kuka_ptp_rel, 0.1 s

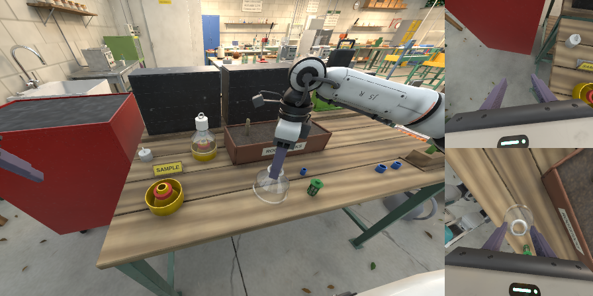R joints 97 60 -81 112 -81 103 7, 409 -280 118, 0 0 -100, 71 -70 0, 62. L joints 81 63 -55 108 -105 105 53, 503 362 170, 37 10 -92, 26 -97 0, 68. Torso joints 318. Camera 152 -26 440, 75 -24 -61, -30 -95 0

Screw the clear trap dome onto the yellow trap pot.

R: GRIP(30.7)
